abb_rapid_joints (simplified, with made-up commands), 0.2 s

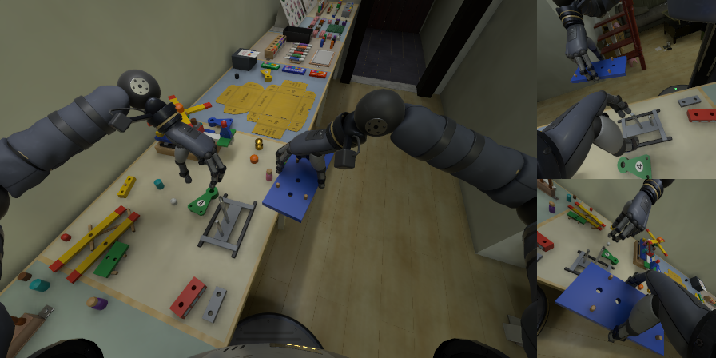R joints 68 46 -65 119 78 -69 8, 459 -77 216, -3 1 -100, 48 88 0, 92, tips 15 -7 124, 23 99 125, 7 100 126, -10 43 56, -22 42 51. L joints 72 47 -68 95 114 -87 -45, 452 163 206, -26 7 -96, 12 99 3, 46, tips 15 -17 124, 24 -77 125, 6 -77 125, -10 -41 66, -22 -39 59. Torso joints 675. Base. Head 0 52. Camera 126 -1 620, 62 0 -78, 0 -100 0
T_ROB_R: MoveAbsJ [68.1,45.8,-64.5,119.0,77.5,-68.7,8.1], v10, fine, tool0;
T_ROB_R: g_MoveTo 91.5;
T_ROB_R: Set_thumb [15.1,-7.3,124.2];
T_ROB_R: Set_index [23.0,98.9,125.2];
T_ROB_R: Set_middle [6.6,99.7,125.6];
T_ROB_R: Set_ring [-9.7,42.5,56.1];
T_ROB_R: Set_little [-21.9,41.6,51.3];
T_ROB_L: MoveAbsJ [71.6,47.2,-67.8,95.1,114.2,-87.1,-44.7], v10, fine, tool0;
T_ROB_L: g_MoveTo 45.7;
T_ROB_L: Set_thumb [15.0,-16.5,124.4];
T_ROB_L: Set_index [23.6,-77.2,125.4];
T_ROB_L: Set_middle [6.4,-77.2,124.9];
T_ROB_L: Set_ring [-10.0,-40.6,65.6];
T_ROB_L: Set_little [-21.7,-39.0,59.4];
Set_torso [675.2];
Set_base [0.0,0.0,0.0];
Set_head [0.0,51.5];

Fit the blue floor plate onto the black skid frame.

T_ROB_R: MoveAbsJ [68.6,37.5,-66.4,115.4,75.8,-69.4,10.0], v300, fine, tool0;
T_ROB_R: g_MoveTo 76.4;
T_ROB_R: Set_thumb [16.1,18.3,126.2];
T_ROB_R: Set_index [22.0,82.4,127.2];
T_ROB_R: Set_middle [6.6,91.2,125.5];
T_ROB_R: Set_ring [-9.8,42.7,55.8];
T_ROB_R: Set_little [-21.4,40.9,51.5];
T_ROB_L: MoveAbsJ [70.8,53.5,-66.0,97.8,110.6,-80.7,-38.8], v200, fine, tool0;
T_ROB_L: g_MoveTo 45.8;
T_ROB_L: Set_index [23.7,-77.1,125.5];
T_ROB_L: Set_middle [6.4,-78.1,125.6];
T_ROB_L: Set_ring [-10.0,-40.6,65.4];
T_ROB_L: Set_little [-21.5,-38.9,59.4];
Set_head [-0.1,51.3];
